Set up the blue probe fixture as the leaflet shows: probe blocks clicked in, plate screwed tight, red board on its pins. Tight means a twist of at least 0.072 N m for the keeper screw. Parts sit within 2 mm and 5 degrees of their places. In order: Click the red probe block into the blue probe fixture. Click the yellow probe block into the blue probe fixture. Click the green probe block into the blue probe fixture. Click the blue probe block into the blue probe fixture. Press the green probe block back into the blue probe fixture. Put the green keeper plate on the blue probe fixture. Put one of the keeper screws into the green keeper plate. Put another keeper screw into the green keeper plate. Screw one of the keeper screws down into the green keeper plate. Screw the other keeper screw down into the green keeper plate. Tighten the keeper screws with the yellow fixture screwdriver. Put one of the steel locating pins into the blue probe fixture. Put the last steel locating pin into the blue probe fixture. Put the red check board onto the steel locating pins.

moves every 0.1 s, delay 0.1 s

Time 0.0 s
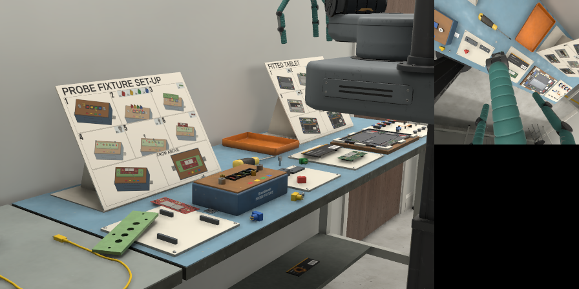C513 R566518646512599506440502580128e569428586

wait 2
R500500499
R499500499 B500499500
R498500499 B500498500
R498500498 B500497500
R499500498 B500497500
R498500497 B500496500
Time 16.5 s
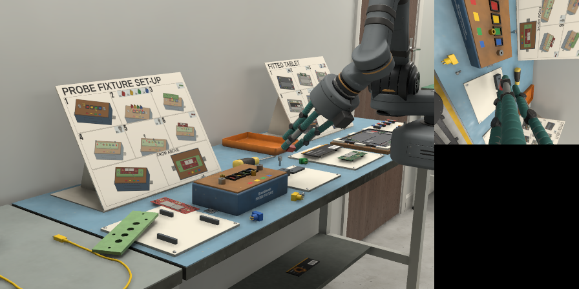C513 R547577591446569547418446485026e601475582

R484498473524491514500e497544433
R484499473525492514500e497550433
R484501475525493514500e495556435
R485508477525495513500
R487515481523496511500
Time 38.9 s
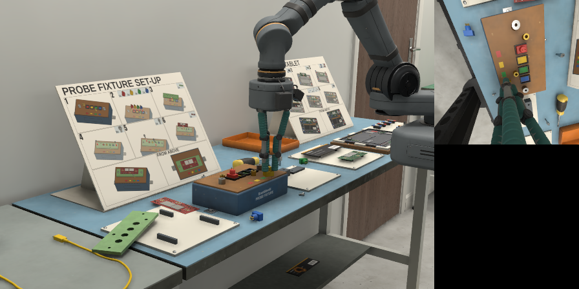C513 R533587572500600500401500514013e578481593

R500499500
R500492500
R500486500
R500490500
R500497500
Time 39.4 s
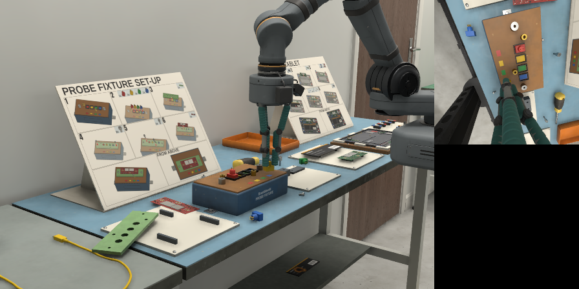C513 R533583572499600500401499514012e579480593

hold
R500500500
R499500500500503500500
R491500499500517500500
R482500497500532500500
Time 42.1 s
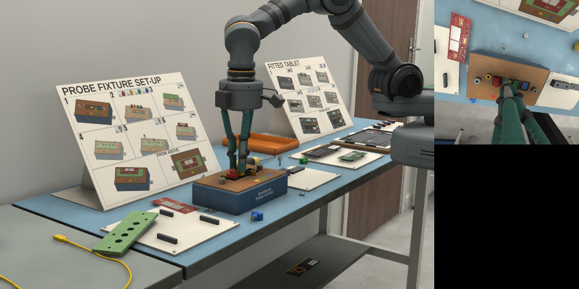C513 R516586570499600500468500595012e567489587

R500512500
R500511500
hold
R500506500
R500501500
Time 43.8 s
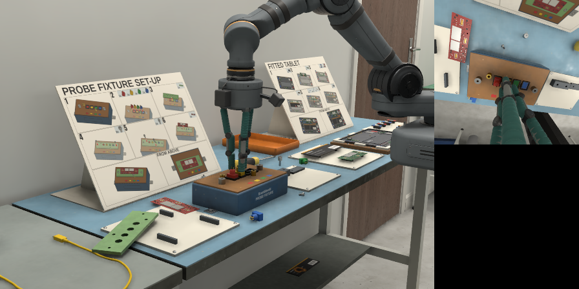C513 R516585570499600500468500595018e567489588

hold
R499500500
hold
R501498501500500501524
R506491510498500507500
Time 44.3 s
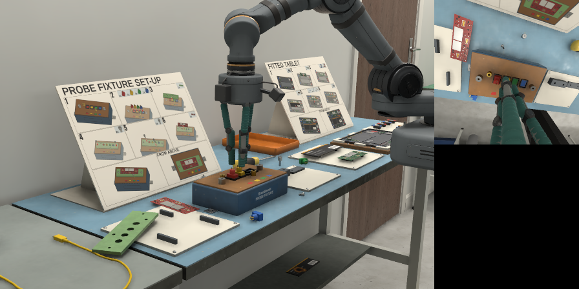C513 R516583570499600500468500595019e568488588

R513484522497499513500
R521486535497499516500
R526494541498499514500e549472529
R528500544500499508500
R529501544502499502500
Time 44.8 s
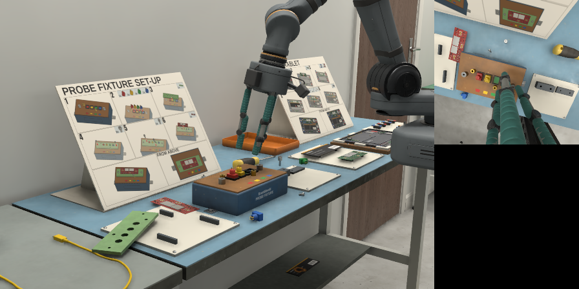C513 R525578586476597495467496594042e587474600

R530501545503500499500
R530501545504500499500
R530501545504499499500
R530501545504499498500
R530500545504499498500
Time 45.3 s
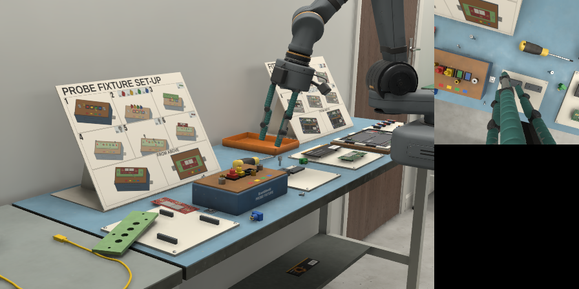C513 R541578610474597500466491594042e604470613

R530500545504499498500
R530500545504500498500
R529501545503500497500
R530503545502499493500
R530506543500499487500
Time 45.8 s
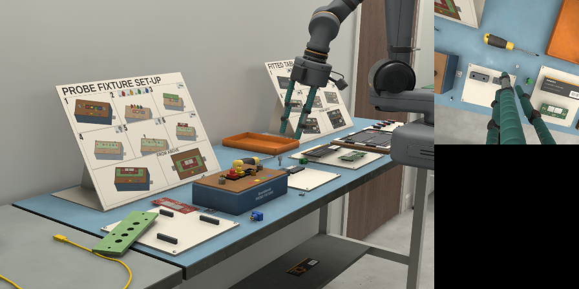C513 R557578634478597505464487593042e618469624

R525517536497499484500
R519529526495499484500
R511534515497500490500
R505532505
R502519500
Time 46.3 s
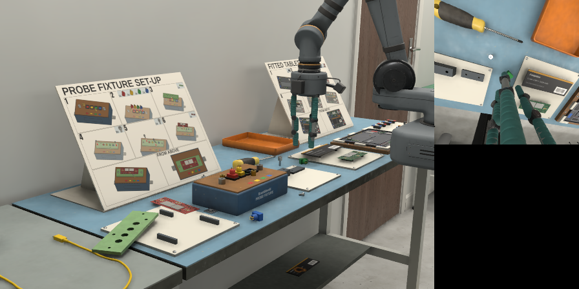C513 R567591649500600499461501592042e604471637

hold
hold
R500499500500500500500
R500500500
hold
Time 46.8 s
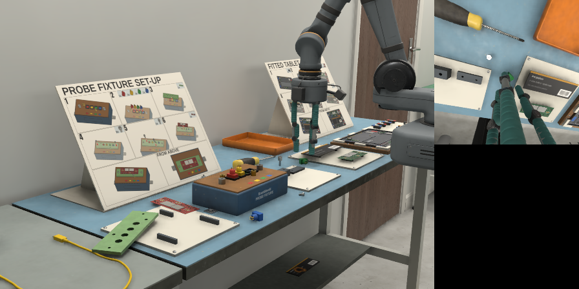C513 R567594648500600500461500592042e600472638

R500502500
R500509500500501500500
R500517500500503500500
R499518500
R500514500
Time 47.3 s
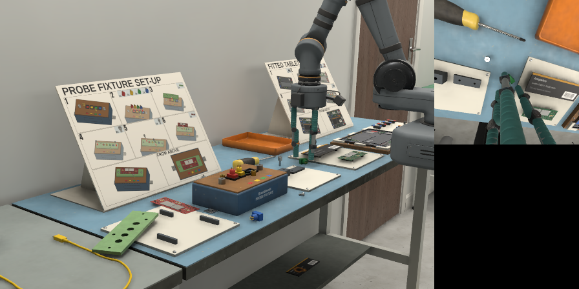C513 R567599649500600500464500593042e597474639

R500507500
hold
hold
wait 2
R501500500500500500480
hold
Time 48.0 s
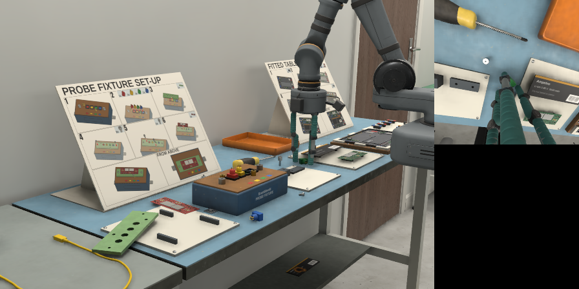C513 R567602649500600500464500593042e593475640

hold
R500500499
hold
R500497500
R499483499499501501500
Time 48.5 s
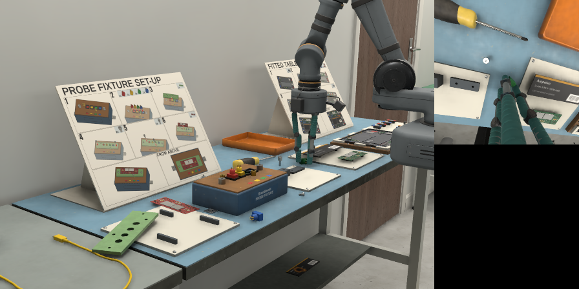C513 R567602648500600500464500593026e593475640

R498468498497503503500
R496459492490509506506
R494458485483514510500
R489466476479516512500
R486475469477516511500
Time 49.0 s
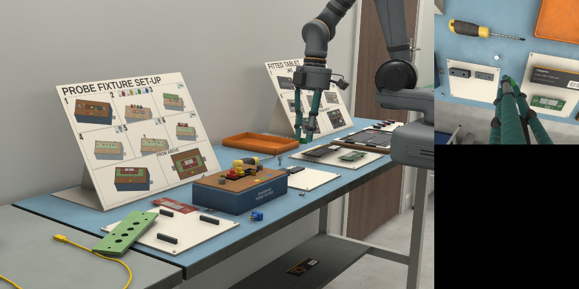C513 R565584644487598485478512597026e611470639

R482485461476516510500
R480493457476516509500
R482497461478514508500e494503516
R485497466480511506500e494506522
R487497467480510505500e491509521
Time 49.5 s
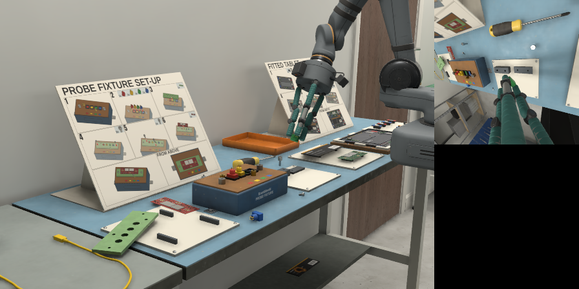C513 R556578623465582455500548588026e616470643

R485497462477511505500e483514517
R483498457474512505500e472520511
R481498456473511505500e467527504
R480498456472510504500e466537497
R482498456471509503500
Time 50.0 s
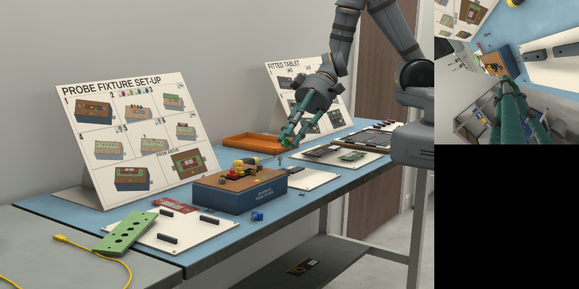C513 R548577601449554433509581558026e604479649

R483501458472508502500
R484509463475506502500
R488516471479503502500
R495521485487502501500
R500521495
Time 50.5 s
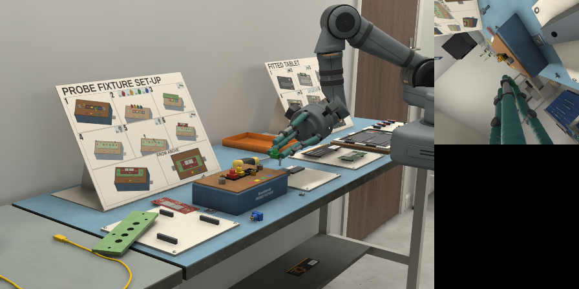C513 R540581582441519422511598516027e584505640

R501513500
hold
hold
Re518501501
R500502499
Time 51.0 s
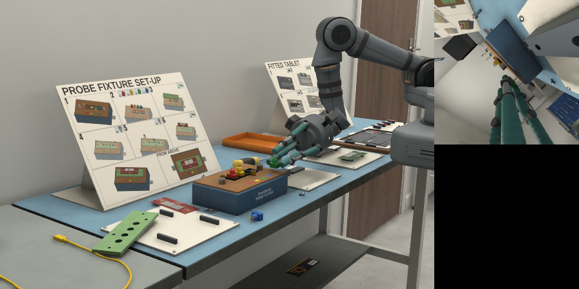C513 R540585582440518422511598514026e582513639

R501506499499500499500
R501509499
R501506500
R501502500
hold
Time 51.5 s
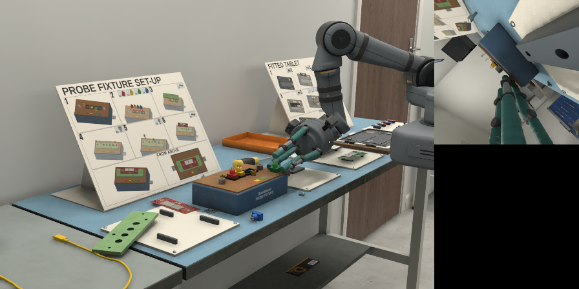C513 R540588581440518422512598513026e582516638

hold
hold
R500500500500500500510
R500500500500500500508
hold
hold
